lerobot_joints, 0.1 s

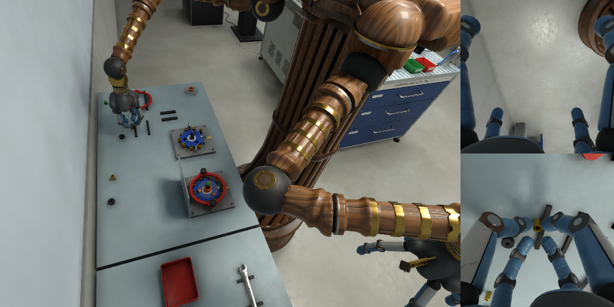R joints 54 89 -118 97 86 -62 -93, 667 -365 897, 0 0 -100, -73 69 0, 27, tips 0 -23 179, 23 0 179, -1 23 179, -23 0 179. L joints 16 75 82 126 -82 -106 -20, 212 686 1111, 0 0 -100, 50 -87 0, 195, tips 0 110 179, 110 0 179, 0 -110 179, -110 0 179. Torso joints 424. Base. Camera 744 600 1763, -37 -53 -77, -87 48 9
{"right_j1.pos": 54.4, "right_j2.pos": 89.5, "right_j3.pos": -118.2, "right_j4.pos": 96.5, "right_j5.pos": 85.8, "right_j6.pos": -62.1, "right_j7.pos": -93.4, "right_grip.pos": 14, "right_thumb_x.pos": 0.0, "right_thumb_y.pos": -23.3, "right_thumb_z.pos": 178.7, "right_index_x.pos": 22.6, "right_index_y.pos": -0.4, "right_index_z.pos": 178.6, "right_middle_x.pos": -0.5, "right_middle_y.pos": 22.9, "right_middle_z.pos": 178.8, "right_ring_x.pos": -23.0, "right_ring_y.pos": 0.1, "right_ring_z.pos": 178.5, "left_j1.pos": 15.7, "left_j2.pos": 74.7, "left_j3.pos": 81.8, "left_j4.pos": 126.5, "left_j5.pos": -81.9, "left_j6.pos": -105.6, "left_j7.pos": -20.2, "left_grip.pos": 100, "left_thumb_x.pos": 0.0, "left_thumb_y.pos": 109.8, "left_thumb_z.pos": 178.8, "left_index_x.pos": 109.8, "left_index_y.pos": 0.0, "left_index_z.pos": 178.8, "left_middle_x.pos": 0.0, "left_middle_y.pos": -109.8, "left_middle_z.pos": 178.8, "left_ring_x.pos": -109.8, "left_ring_y.pos": 0.0, "left_ring_z.pos": 178.8, "t1.pos": 424.5, "forward.pos": 0.0, "left.pos": 0.0, "turn_left.pos": 0.0}

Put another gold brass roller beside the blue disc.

{"right_j1.pos": 54.2, "right_j2.pos": 88.7, "right_j3.pos": -119.2, "right_j4.pos": 95.6, "right_j5.pos": 85.5, "right_j6.pos": -60.8, "right_j7.pos": -94.3, "right_grip.pos": 14, "right_thumb_x.pos": 0.0, "right_thumb_y.pos": -23.4, "right_thumb_z.pos": 178.7, "right_index_x.pos": 22.8, "right_index_y.pos": -0.4, "right_index_z.pos": 178.6, "right_middle_x.pos": -0.5, "right_middle_y.pos": 23.1, "right_middle_z.pos": 178.7, "right_ring_x.pos": -23.4, "right_ring_y.pos": 0.3, "right_ring_z.pos": 178.3, "left_j1.pos": 15.9, "left_j2.pos": 74.9, "left_j3.pos": 81.6, "left_j4.pos": 126.5, "left_j5.pos": -82.2, "left_j6.pos": -105.8, "left_j7.pos": -20.4, "left_grip.pos": 100, "left_thumb_x.pos": 0.0, "left_thumb_y.pos": 109.8, "left_thumb_z.pos": 178.8, "left_index_x.pos": 109.8, "left_index_y.pos": 0.0, "left_index_z.pos": 178.8, "left_middle_x.pos": 0.0, "left_middle_y.pos": -109.8, "left_middle_z.pos": 178.8, "left_ring_x.pos": -109.8, "left_ring_y.pos": 0.0, "left_ring_z.pos": 178.8, "t1.pos": 421.8, "forward.pos": 0.1, "left.pos": 0.1, "turn_left.pos": 0.0}
